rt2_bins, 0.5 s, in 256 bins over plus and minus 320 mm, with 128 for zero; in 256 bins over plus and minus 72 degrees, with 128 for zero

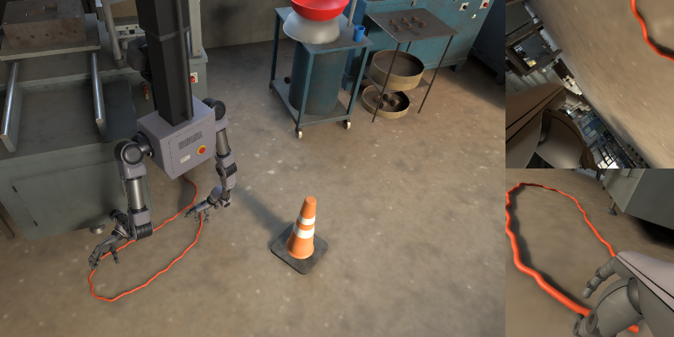R 62 -123 31, -21 19 -96, 68 73 0, 65, tips 19 28 123, 22 67 125, 5 149 106, -20 142 101, -44 122 86. L 32 486 257, -82 55 -15, -57 -80 19, 96, tips 15 12 123, 26 -105 124, 5 -106 125, -16 -106 122, -40 -102 103. Base. Camera -1129 689 2003, 48 -50 -72, -69 -72 4

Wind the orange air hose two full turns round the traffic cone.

0 128 128 121 127 127 127 83 128 128 128 128 128 128 128 128 128 128 128 128 128 128 128 128 128 128 128 128 128 0 128 128 128 128 128 128 128 128 128 128 128 128 128 128 128 128 128 128
